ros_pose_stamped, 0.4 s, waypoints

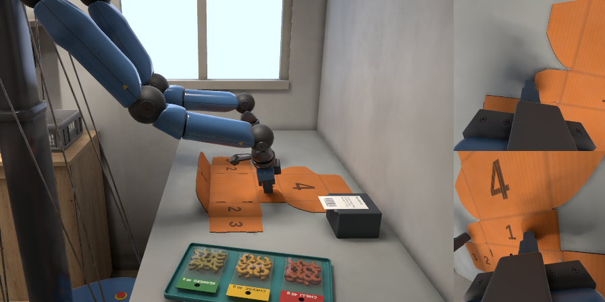R 634 -36 24, 17 42 -89, 1 -91 -42, 0. L 630 223 26, 28 0 -96, 1 -100 1, 0. Base. Camera 493 -1216 568, 1 94 -33, 100 -1 0
right_pose: {position: {x: 0.6337, y: -0.0360, z: 0.0243}, orientation: {x: -0.972, y: 0.014, z: -0.086, w: 0.216}}
right_gripper: {position: 0.0000}
left_pose: {position: {x: 0.6301, y: 0.2230, z: 0.0258}, orientation: {x: 0.990, y: 0.006, z: 0.142, w: 0.003}}
left_gripper: {position: 0.0000}
base: {forward: 0.0000, left: 0.0000, turn_left: 0.000}

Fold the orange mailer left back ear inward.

right_pose: {position: {x: 0.6330, y: -0.0359, z: 0.0153}, orientation: {x: -0.973, y: 0.015, z: -0.085, w: 0.216}}
right_gripper: {position: 0.0013}
left_pose: {position: {x: 0.6312, y: 0.2150, z: 0.0435}, orientation: {x: 0.976, y: 0.030, z: 0.137, w: 0.164}}
base: {forward: 0.0000, left: -0.0001, turn_left: 0.000}
